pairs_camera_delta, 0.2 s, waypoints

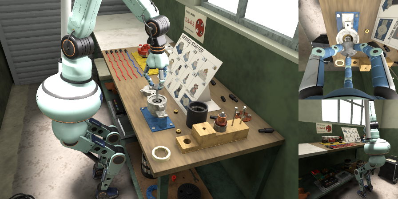R 36 -69 1093, 2 84 54, 98 10 -18, 36, tips 0 -25 146, 22 13 147, -23 14 147. Base. Camera 1509, 0 -84 -55

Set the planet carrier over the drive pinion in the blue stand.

position x=+0 y=+9 z=+6 rotation rx=-0.1 ry=+0.0 rz=-0.2 grip=-15 thumb thumb_x=+0 thumb_y=+7 thumb_z=-3 index index_x=-14 index_y=-6 index_z=-6 middle middle_x=+15 middle_y=-6 middle_z=-6 | base forward=+0 left=+0 turn_left=+0.0
